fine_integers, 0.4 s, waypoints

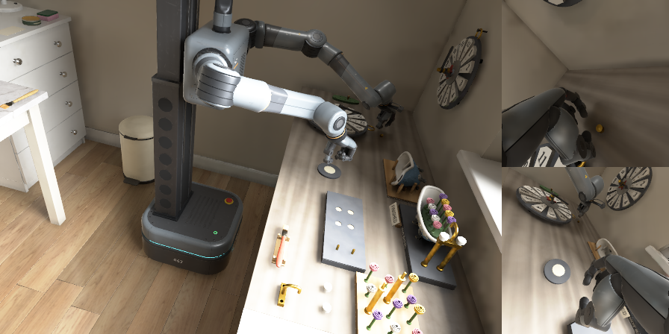R 543 -224 878, 0 -1 -100, 71 70 0, 11, tips 17 27 108, 26 65 109, 6 44 74, -13 40 67. L 767 266 805, 0 -1 -100, -52 -85 1, 13, tips 17 -26 108, 26 -67 109, 6 -44 75, -13 -40 67. Base. Camera 390 -1237 1530, -10 79 -60, 96 23 15
54290,-22438,87769,12121,28927,-97,1091,1738,2724,10766,2563,6541,10918,560,4388,7445,-1310,4023,6671,76720,26571,80475,30183,-8448,56,1295,1710,-2594,10759,2578,-6683,10896,560,-4394,7467,-1309,-4011,6672,0,0,0

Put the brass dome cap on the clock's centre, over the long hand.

54320,-22454,87746,12122,28932,-97,1114,1721,2660,10754,2582,6534,10923,560,4389,7455,-1314,4006,6635,77630,26558,75395,30199,-8457,91,1355,1718,-2582,10809,2560,-6683,10944,560,-4352,7420,-1327,-4000,6622,0,0,-6
